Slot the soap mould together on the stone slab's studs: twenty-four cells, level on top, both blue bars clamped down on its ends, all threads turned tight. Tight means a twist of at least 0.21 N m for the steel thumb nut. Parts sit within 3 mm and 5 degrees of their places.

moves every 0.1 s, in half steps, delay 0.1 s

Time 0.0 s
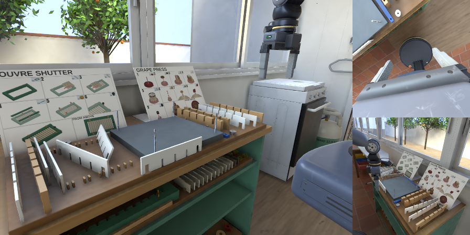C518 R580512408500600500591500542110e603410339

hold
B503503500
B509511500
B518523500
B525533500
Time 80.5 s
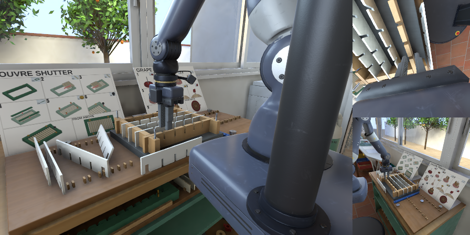C518 R495550393500600500565500424022e528418365

R551516456
R539536466500500500493
R523540480
R510530494
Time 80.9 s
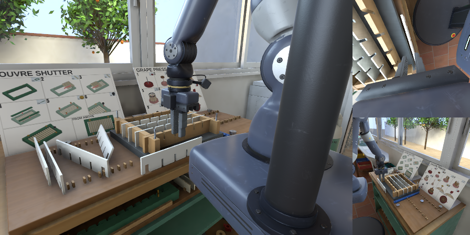C518 R503556385499600500565501424015e527418365

R504516497
hold
hold
hold
hold
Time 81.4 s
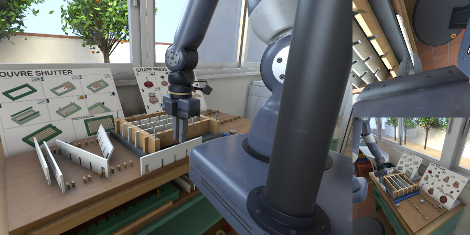C518 R503558385500600500565500424015e525419367

hold
R502516501
R501532503
R499538502
R500534500
R503520499
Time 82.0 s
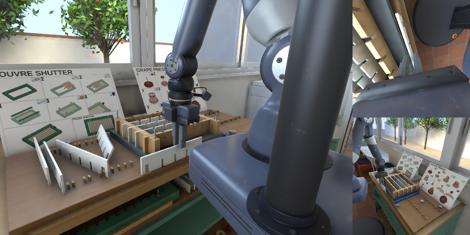C518 R503564385500600500565500424015e520423371

R503506499
hold
R503500499500500500485
hold
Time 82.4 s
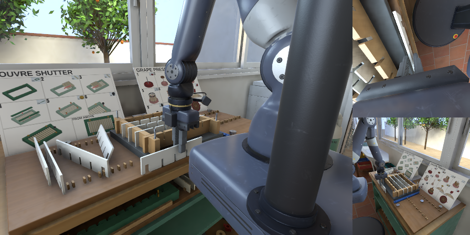C518 R503566385500600500565500424015e517425373

hold
R500498500
hold
hold
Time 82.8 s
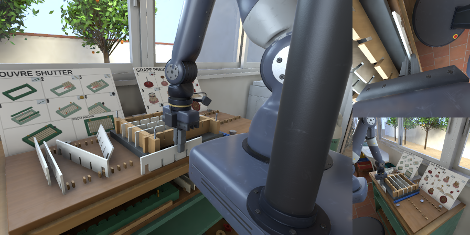C518 R503566385500600500565500424004e517425373

hold
R503484499
R503464499
R503444499
R502428501
